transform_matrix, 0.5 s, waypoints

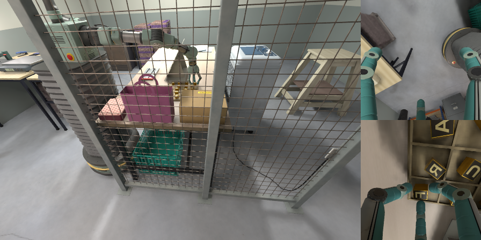R 266 -804 30, 4 -11 -99, 36 93 -9, 36, tips 0 -26 147, 22 12 146, -22 13 146. L 467 413 270, 0 0 -100, 0 -100 0, 142, tips 0 82 147, 71 -41 147, -71 -41 147. Base. Camera -905 -906 579, 76 16 -63, 17 -98 -5
right matrix: -0.934 0.355 0.041 0.266 0.349 0.930 -0.112 -0.804 -0.078 -0.090 -0.993 0.030; gripper: 0.036; thumb: 0.000 -0.026 0.147; index: 0.022 0.012 0.146; middle: -0.022 0.013 0.146
left matrix: 1.000 -0.003 -0.004 0.467 -0.003 -1.000 0.002 0.413 -0.004 -0.002 -1.000 0.270; gripper: 0.142; thumb: 0.000 0.082 0.147; index: 0.071 -0.041 0.147; middle: -0.071 -0.041 0.147
base: 0.000 0.000 0.000

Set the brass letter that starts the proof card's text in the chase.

right matrix: -0.934 0.355 0.041 0.266 0.349 0.931 -0.112 -0.804 -0.078 -0.090 -0.993 0.030; gripper: 0.008; thumb: 0.000 -0.014 0.142; index: 0.008 0.003 0.140; middle: -0.008 0.005 0.141
left matrix: 1.000 -0.002 -0.004 0.467 -0.002 -1.000 0.003 0.414 -0.004 -0.003 -1.000 0.270
